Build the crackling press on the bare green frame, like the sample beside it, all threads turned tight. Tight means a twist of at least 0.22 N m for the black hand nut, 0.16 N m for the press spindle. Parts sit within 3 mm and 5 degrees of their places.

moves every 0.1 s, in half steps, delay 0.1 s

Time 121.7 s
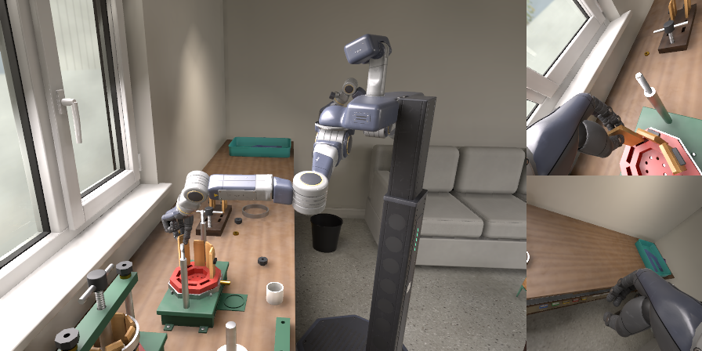C518 R584580702500600500431500573016t515531624i523563626m506562626r490540566l478539559e665576682 L440632500500600501570501428005t515465625i525445626m507444625r490457556l478458551e532581470

hold
hold
L503498501
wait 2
L508502503501500502500
L514504504
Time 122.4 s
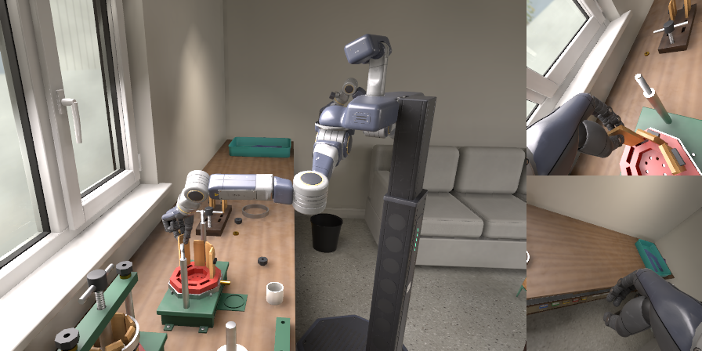C518 R585580702500600500431500573016t515531624i523563626m506562626r490540566l478539559e665576682 L440631500500600501570501428005t515464625i525445626m507444625r490457556l478458551e532581470

L511504503503500501500
L505504502
L502508499
L500512500
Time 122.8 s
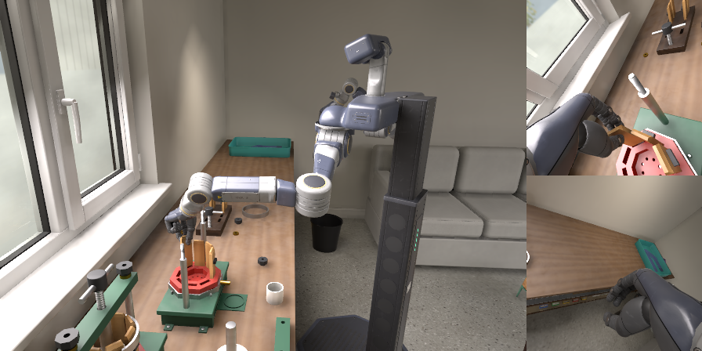C518 R585580702500600500431500573016t515531624i523563626m506562626r490540566l478539559e665576682 L442633501499600502570502428005t515464625i525445626m507444625r490457556l478458551e534583469

L500508500
hold
Li497511496m499505498
hold
L503500501
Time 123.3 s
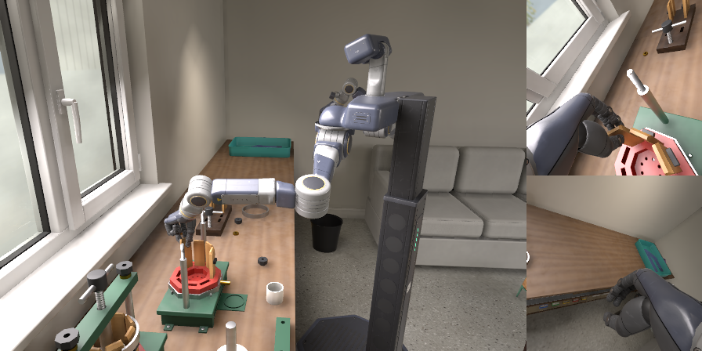C518 R585580702500600500431500573016t515531624i523563626m506562626r490540566l478539559e665576682 L441635501499600502570502429005t515464625i525445626m506444625r490457556l478458551e534584470

L503508501
L502514499
L502516499
L502514499t503487496i497508497m500504498
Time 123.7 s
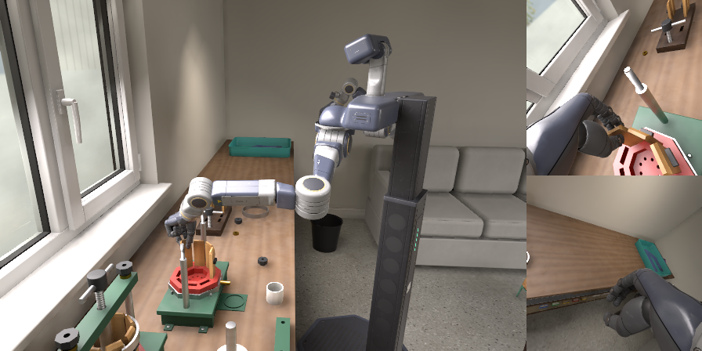C518 R585580702500600500431500573016t515531624i523563626m506562626r490540566l478539559e665576682 L441636501499600502570502429005t515464625i525445626m506443625r490457556l478458551e534585470

Lt501496499i499503499m500502499
Lt500501500i500499500m500499500
Lt500502500i501498500m500498500
Lt500503500i500497500m500496500
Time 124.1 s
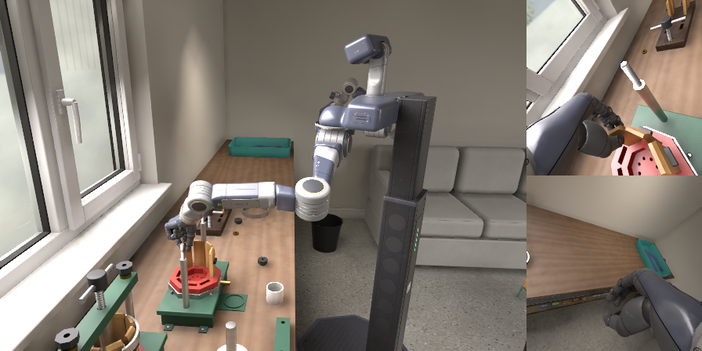C518 R585580702500600500431500573016t515531624i523563626m506562626r490540566l478539559e665576682 L441638501499600502570502428007t515466625i524445626m506443625r490457556l478458551e534586471

Lt500504500i500496500m500496500
Li499493500r500502504l501502502
Lt500501499i499495499l500501503
Li499498499m500499500r500502507l501502506
